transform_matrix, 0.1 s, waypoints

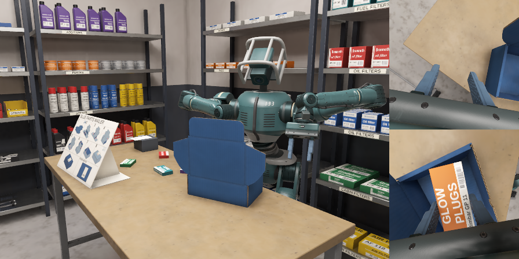R 505 -35 921, -4 -15 -99, -98 19 1, 54. L 487 279 980, 42 1 -91, -1 -100 -2, 55. Base. Camera 1593 477 1303, -85 -48 -20, -49 87 -1
right matrix: -0.190 -0.981 -0.036 0.505 -0.969 0.193 -0.151 -0.035 0.155 0.006 -0.988 0.921; gripper: 0.054
left matrix: 0.908 -0.013 0.419 0.487 -0.020 -1.000 0.012 0.279 0.419 -0.019 -0.908 0.980; gripper: 0.055
base: 0.000 0.000 0.000

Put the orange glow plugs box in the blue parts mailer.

right matrix: -0.180 -0.983 -0.047 0.515 -0.958 0.186 -0.220 0.003 0.225 0.006 -0.974 0.868; gripper: 0.050
left matrix: 0.904 -0.021 0.428 0.487 -0.026 -1.000 0.005 0.279 0.428 -0.016 -0.904 0.980
